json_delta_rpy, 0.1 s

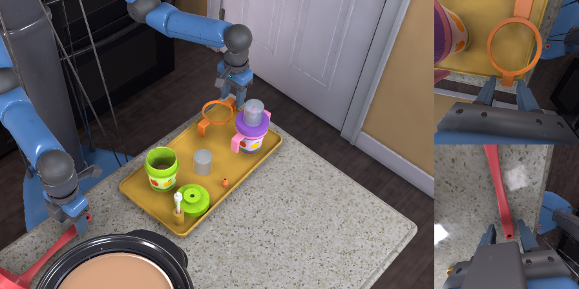R 500 -296 37, 0 0 -100, -99 -15 0, 50. L 500 285 58, 0 0 -100, -100 -5 0, 44. Base. Camera 1183 -583 1157, -41 49 -77, 73 68 4

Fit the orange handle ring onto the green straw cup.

{"left": {"position": {"x": 0.1, "y": -0.1, "z": -4.2}}}
